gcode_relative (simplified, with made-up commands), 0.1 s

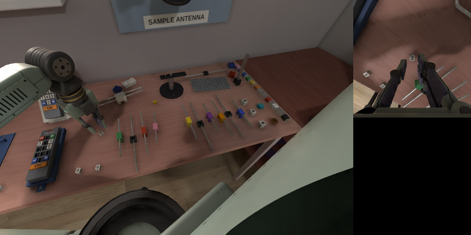R 643 8 58, -1 0 -100, 37 -93 0, 24. Base. Camera 218 -44 495, 51 -37 -78, -58 -81 0

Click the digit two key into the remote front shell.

G91 G1 X0.0 Y-0.1 Z-2.1
